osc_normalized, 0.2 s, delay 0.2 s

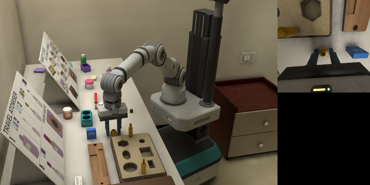R 658 347 15, 0 1 -100, 96 -29 0, 35. Camera 1155 1300 763, -48 -74 -47, -84 54 1

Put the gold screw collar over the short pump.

[0.000, 0.000, 0.000, 0.000, 0.000, 0.000, 0.99]
